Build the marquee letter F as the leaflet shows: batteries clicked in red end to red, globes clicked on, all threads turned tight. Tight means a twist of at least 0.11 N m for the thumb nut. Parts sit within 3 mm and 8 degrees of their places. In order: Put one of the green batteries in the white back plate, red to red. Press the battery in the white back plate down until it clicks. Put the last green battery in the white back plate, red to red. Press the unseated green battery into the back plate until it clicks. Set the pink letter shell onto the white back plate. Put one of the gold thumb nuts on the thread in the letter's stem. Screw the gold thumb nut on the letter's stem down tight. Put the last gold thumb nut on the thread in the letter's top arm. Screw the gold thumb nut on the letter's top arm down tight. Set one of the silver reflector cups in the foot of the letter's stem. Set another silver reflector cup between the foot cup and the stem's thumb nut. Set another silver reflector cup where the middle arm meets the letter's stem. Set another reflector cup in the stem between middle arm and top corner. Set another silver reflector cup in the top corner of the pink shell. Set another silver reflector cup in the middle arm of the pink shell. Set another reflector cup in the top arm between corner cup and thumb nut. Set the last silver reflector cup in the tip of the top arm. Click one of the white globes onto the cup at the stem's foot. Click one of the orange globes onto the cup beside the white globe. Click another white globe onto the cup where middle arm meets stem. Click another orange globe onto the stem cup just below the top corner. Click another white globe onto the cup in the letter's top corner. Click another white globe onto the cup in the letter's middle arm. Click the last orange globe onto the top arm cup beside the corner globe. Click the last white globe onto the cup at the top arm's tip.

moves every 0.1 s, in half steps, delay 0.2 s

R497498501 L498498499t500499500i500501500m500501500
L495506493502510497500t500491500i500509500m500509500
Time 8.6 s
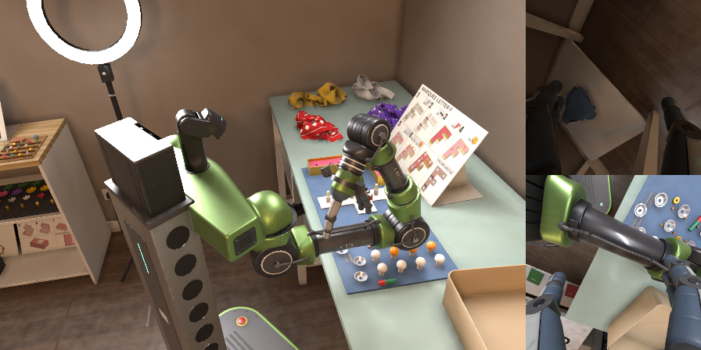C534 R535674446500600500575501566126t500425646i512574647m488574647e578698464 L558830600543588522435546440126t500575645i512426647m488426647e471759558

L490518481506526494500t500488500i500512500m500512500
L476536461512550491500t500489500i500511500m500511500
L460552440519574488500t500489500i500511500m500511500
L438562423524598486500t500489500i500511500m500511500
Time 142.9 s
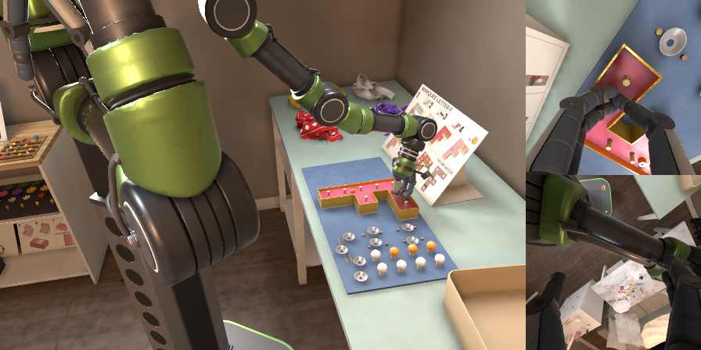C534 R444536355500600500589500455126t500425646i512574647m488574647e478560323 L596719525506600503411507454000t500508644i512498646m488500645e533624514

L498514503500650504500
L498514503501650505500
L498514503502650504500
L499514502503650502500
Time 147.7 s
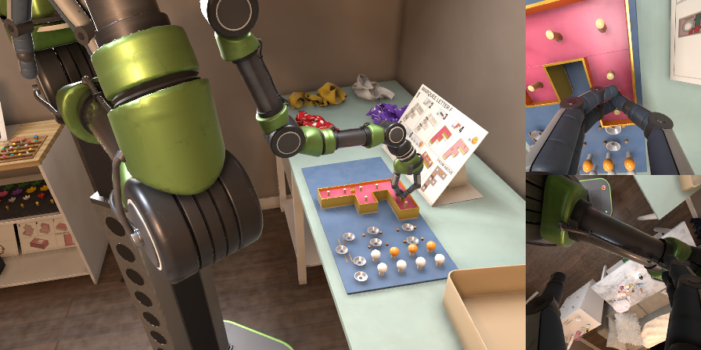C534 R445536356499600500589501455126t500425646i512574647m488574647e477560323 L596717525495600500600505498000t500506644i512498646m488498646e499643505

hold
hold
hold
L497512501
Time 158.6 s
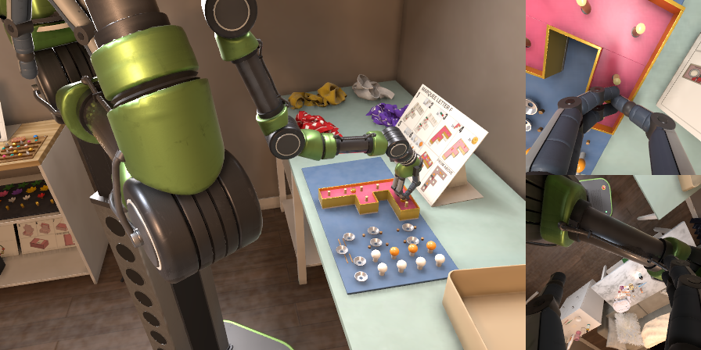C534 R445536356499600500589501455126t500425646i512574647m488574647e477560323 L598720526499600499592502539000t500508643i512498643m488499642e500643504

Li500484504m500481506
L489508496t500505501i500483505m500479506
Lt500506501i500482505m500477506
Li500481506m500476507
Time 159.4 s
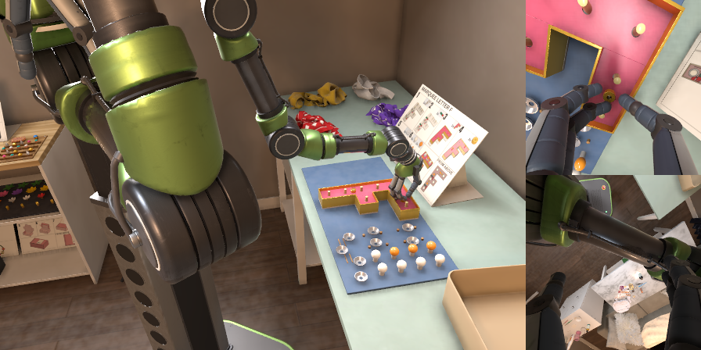C534 R445536356500600500589501455126t500425646i512574647m488574647e477560323 L598719526498600499592502539016t500516645i512478648m488488643e500643504

L497472501t500486495i500511496m500515496
L499460502t500480491i500515494m500523492
L497454501t500502501i500499501m500502499
L497452501t500512505i500494503m500494502
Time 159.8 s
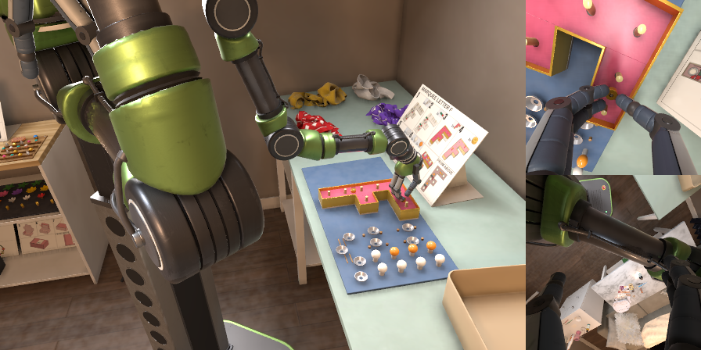C534 R445536356499600500589501455126t500425646i512574647m488574647e477560323 L597717525498600499592503538000t500505641i512491643m488491644e498643504

L497456501
L497470501m500496502
hold
hold
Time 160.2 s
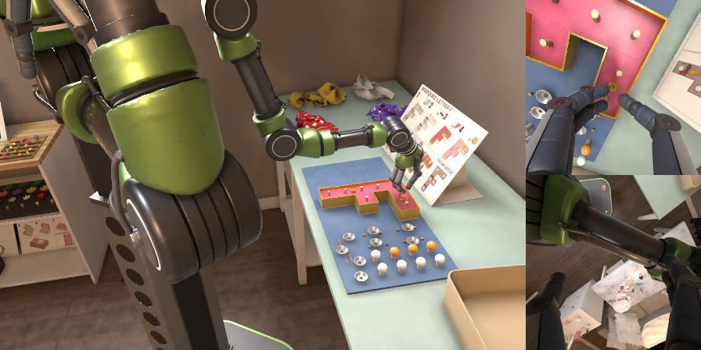C534 R445536356499600500589501455126t500425646i512574647m488574647e477560323 L597709525498600499592502539014t500516645i512485646m488485646e497643503

hold
hold
L486498485500496500500t500508500i500491500m500492500
L471500463500492500500t500512500i500487500m500487500
L448502434500488500500m500489500
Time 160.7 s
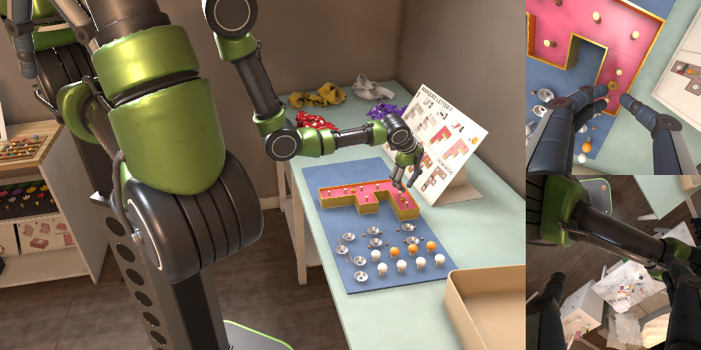C534 R445536356499600500589501455126t500425646i512574647m488574647e477560323 L597709525498600499592503539018t500518646i512483646m488483647e497643503

L432502410500486500500
L418504393500484500500
L410506384500484500500
L407508380500486500500
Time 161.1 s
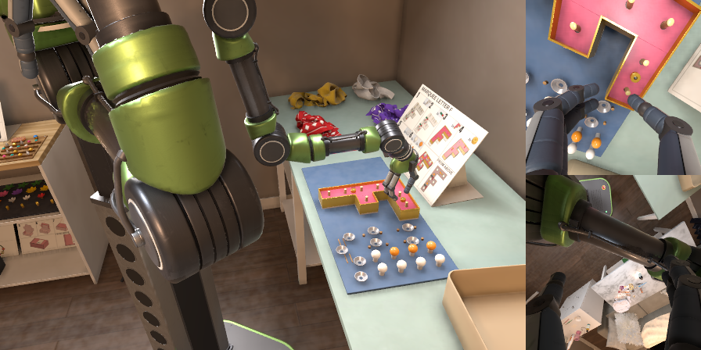C534 R445536356499600500589501455126t500425646i512574647m488574647e477560323 L587709512498600499589503546039t500529646i512472646m488473647e486646500

L406512379500486500500
L407514380500486500500
L407518380499486502500
L408524383499484502500
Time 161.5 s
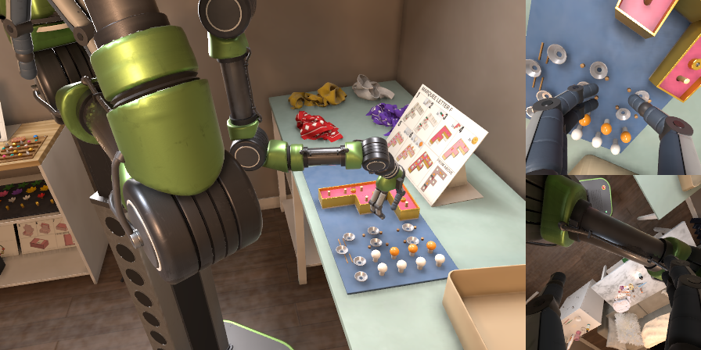C534 R445536356499600500589501455126t500425646i512574647m488574647e477560323 L572711493498600499585502553039t500529646i512472646m488472647e473646499

L410530384497484501500
L417540395497486501500
L428546408497486501500
L447548435499488502500
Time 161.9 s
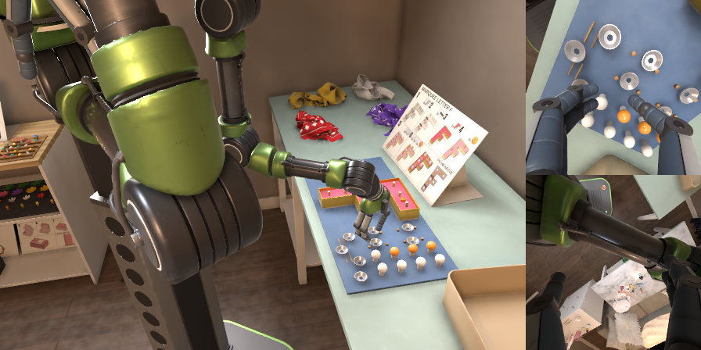C534 R445536356499600500589501455126t500425646i512574647m488574647e478560323 L557715474499600499580502560039t500529646i512472646m488472647e467646502

L467544461
L485530482
hold
hold
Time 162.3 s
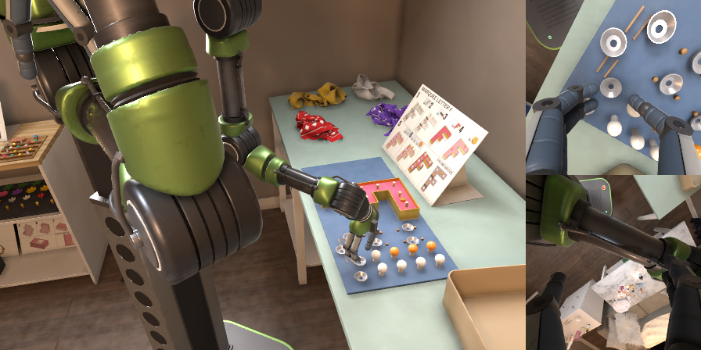C534 R445536355499600500589501455126t500425646i512574647m488574647e478560323 L550723466498600499577502564039t500529646i512472646m488472647e468646503

hold
hold
L498516503
L500534504498498499500
L500540504
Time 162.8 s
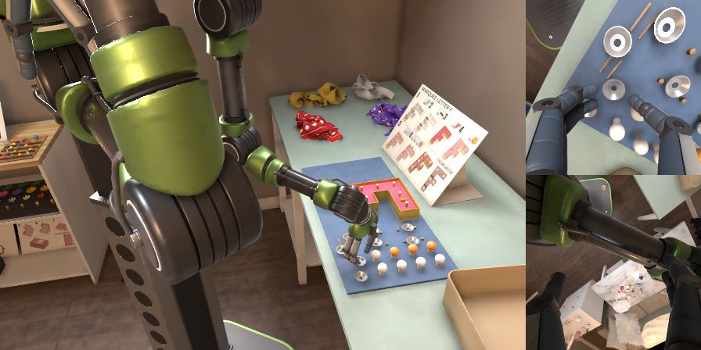C534 R445536356499600500589501455126t500425646i512574647m488574647e477560323 L550724465498600499577502564039t500529646i512472646m488472647e468646503

L500534504
hold
hold
Lt500501500
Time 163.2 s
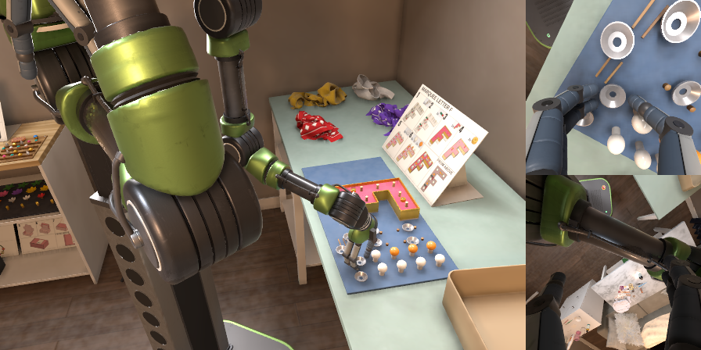C534 R445536356499600500589501455126t500425646i512574647m488574647e477560323 L550729466498600498576502565039t500528645i512472646m488472647e469646502

hold
hold
Lt500497500i500504500m500505500
Lt500496500
L497500501i500504500m500505500
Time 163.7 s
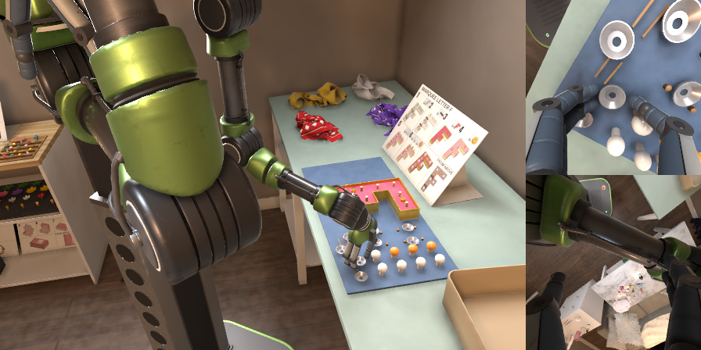C534 R445536356499600500589501455126t500425646i512574647m488574647e477560323 L550729466499600498576502565038t500528645i512473646m488473647e469646502

L497496501t500495500i500504500m500505500
L496478502499498502500i500504500
L495458509499492502500t500495500i500504500
L491440541500472500500t500497499i500502499m500503499
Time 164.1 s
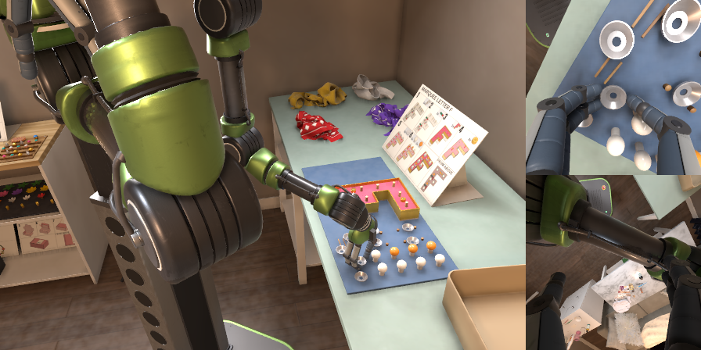C534 R445536356499600500589501455126t500425646i512574647m488574647e477560323 L550729466499600498576502565030t500525645i512477647m488479647e469646502

L483432578500450500500t500493498i500505499m500506498
L475440617500434500500t500490496i500508497m500509497
L471454640500430500500
L468470652502430501500t500490497i500509497m500509497
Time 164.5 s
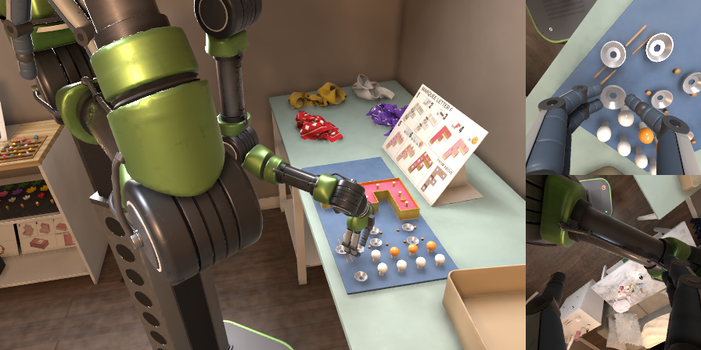C534 R445536355499600500589501455126t500425646i512574647m488574647e477560323 L548719475499600497560503580028t500523645i512478646m488480647e464646505

L467478659502432501500i500509498
L466486660502436501500
L464490659502440501500
L464492659503444499500
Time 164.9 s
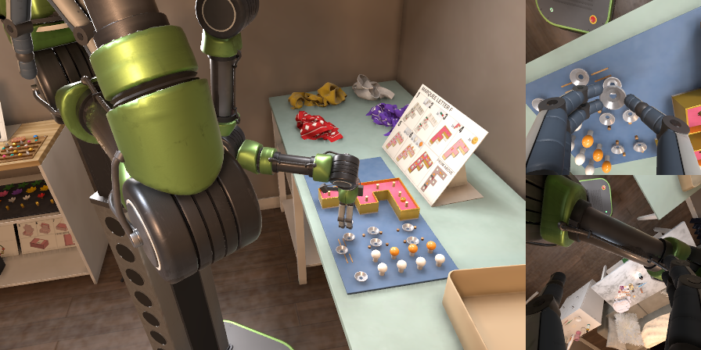C534 R445536356499600500589501455126t500425646i512574647m488574647e477560323 L544714500500600496526504596027t500523645i512478646m488480646e456645503

L464494659503448499500
L467498650503454499500
L471500635502462501500
L476500606503472502500
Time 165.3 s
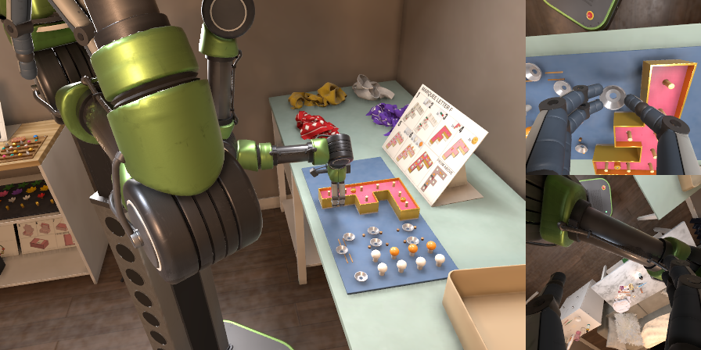C534 R445536356499600500589501455126t500425646i512574647m488574647e478560323 L539713525501600496497504600027t500523645i512478646m488480646e455644496

L483500578503480502500
L489500547
hold
hold
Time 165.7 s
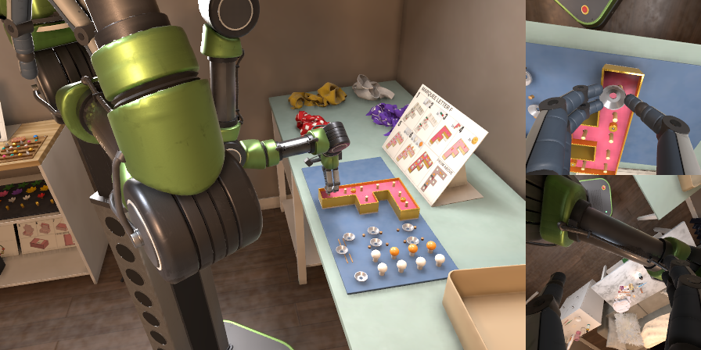C534 R445536356499600500589501455126t500425646i512574647m488574647e478560323 L536713540501600497483503599027t500523645i512478646m488480646e459645493

hold
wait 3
L501500503
hold
hold
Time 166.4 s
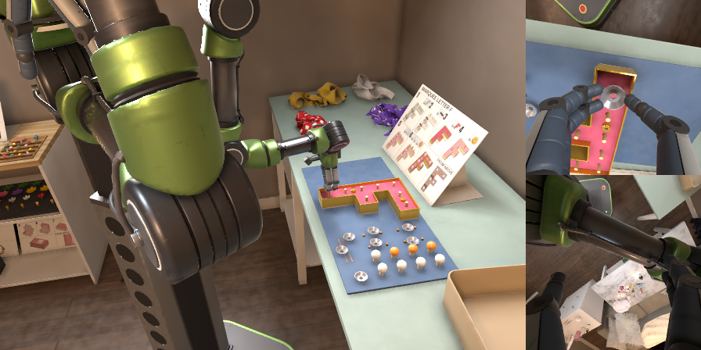C534 R445536356499600500589501455126t500425646i512574647m488574647e478560323 L536713541500600498483502598027t500523645i512478646m488480646e459645493

hold
L501506503
L502512501
L502520501
L500522500
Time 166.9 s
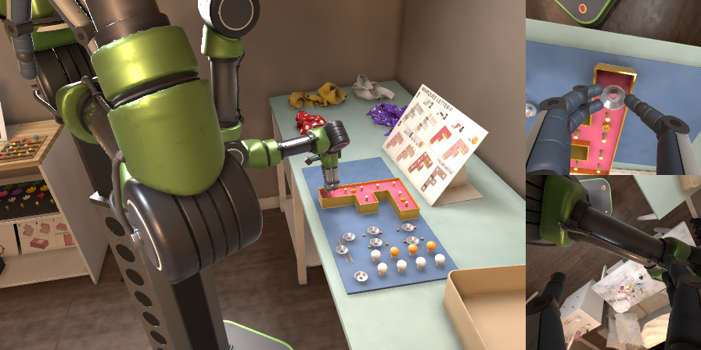C534 R445536356499600500589501455126t500425646i512574647m488574647e478560323 L536714541500600498483502598027t500523645i512478646m488480646e460645493

L499522502
L497520501
L499514502
hold
